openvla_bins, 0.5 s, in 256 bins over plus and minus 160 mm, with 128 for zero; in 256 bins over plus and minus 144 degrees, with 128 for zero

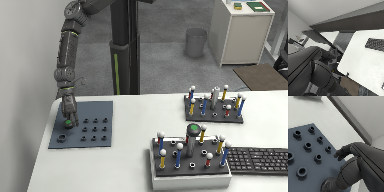R -309 101 1271, -1 77 64, 25 62 -74, 65, tips 12 1 105, 20 78 106, 6 78 106, -8 34 55, -18 33 50. L 462 -475 1102, -1 76 65, -89 -30 34, 81, tips 13 10 103, 18 -89 104, 3 -90 105, -11 -90 102, -24 -88 86. Base. Camera 957, 1 -76 -64

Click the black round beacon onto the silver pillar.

114 130 133 128 130 130 205 128 128 128 128 128 128 128 128 128 128 128 128 128 128 128 128 128 128 128 128 128 255 128 128 128 128 128 128 128 128 128 128 128 128 128 128 128 128 128 128
